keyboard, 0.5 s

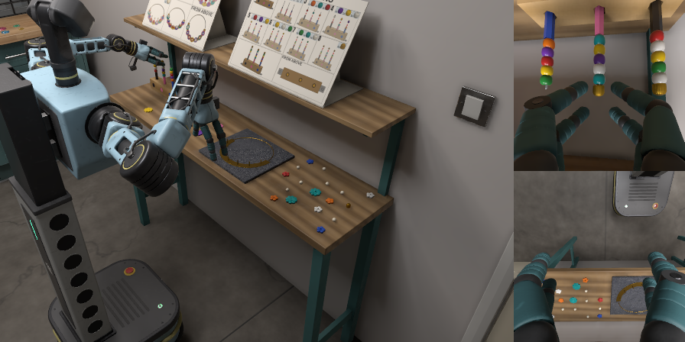R -139 635 1011, 0 100 0, -67 0 74, 112, tips 19 -66 131, 19 66 131, -19 66 131, -19 -66 131. L -422 735 1884, 71 49 50, -57 0 82, 26, tips 18 21 131, 19 -21 131, -19 -21 131, -19 21 131. Base. Camera 1706, 0 58 81, 100 -1 0

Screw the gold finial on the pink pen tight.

L> r1 w4 q34 x2 thumb 0 -3 0 index 0 2 0 middle 0 2 0 ring 0 -2 0
